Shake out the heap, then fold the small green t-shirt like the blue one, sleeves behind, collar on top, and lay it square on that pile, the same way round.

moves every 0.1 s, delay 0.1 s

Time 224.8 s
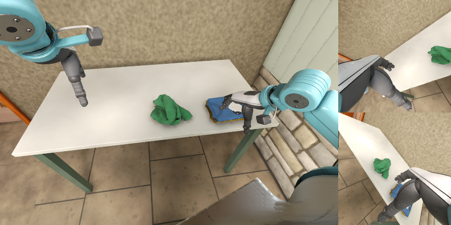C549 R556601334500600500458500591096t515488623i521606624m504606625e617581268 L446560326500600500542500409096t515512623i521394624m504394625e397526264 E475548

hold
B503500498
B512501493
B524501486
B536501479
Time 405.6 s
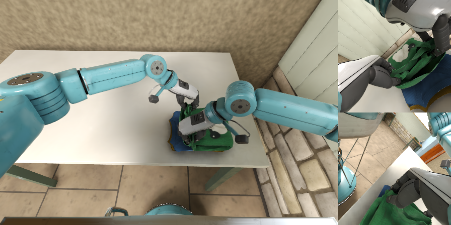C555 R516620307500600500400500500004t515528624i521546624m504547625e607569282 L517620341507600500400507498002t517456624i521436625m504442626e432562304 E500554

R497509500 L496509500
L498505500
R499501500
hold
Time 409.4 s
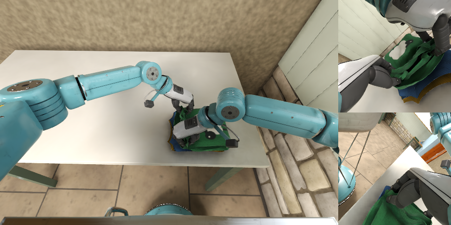C555 R513625307500600500400500500004t515528624i521546624m504547625e603573283 L514625341507600500400507498002t517456624i521436625m504442626e430565302 E500554

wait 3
Rt504537485
R499500500t503533487i497484491m501492494 L499500500t502473485i499517494m500513494
R498500500t502518495i499500498m500504498 L498500500t500492495i499508498m500503497
R497500500t500502500i500516502m500519502 L497500501t499512499i500499500m500493498
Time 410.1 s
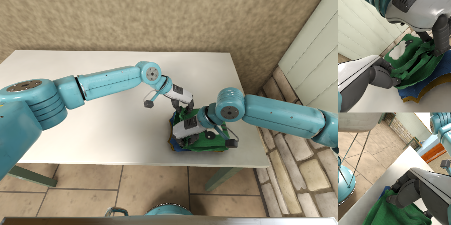C555 R512625307500600500400500500004t515528624i521546624m503547625e603573283 L513625341507600500400507498002t517457624i521436625m504442626e429565302 E500554

R497500500t500497500i500519501m501516500 L496500501t499517500i500495501m500490499
R497500500t500493501i500520500m502517500 L496500500t498519500i500494501m500489500
R497500500t500493500i500512499m501508499 L497500500i500495501
R496500500t500497500i500504500m501504500 L497500500t500504500i500498500m500498500
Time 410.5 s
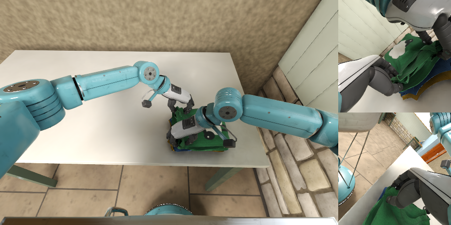C555 R511625307500600500400500500026t515526624i521567625m504567625e602573284 L512625341507600500400507498027t515474624i521432625m504432625e428565302 E500554

R496500500 L497500500i501500500
R496500500t500501500m500499500 L496500501t500498500m501500500
R495500500 L495500501t501493499i500505499m500501500
R493500500 L493501501t501488498i499508498m500503499
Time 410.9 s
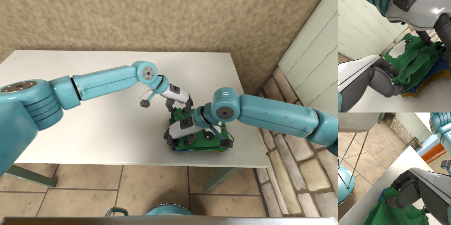C555 R509625307500600500400500500029t515524624i521569625m504569625e600574285 L510625342507600500400507498029t515475624i522431625m504431625e427565302 E500554

R491501500 L490501500t501485497i499510498m500504499
R488501500 L488500500t501490498m500504499
R486500500t500501500 L487500500t500497500i500503500
R486499500 L486500501t499502501i500501500m500501500e489496498
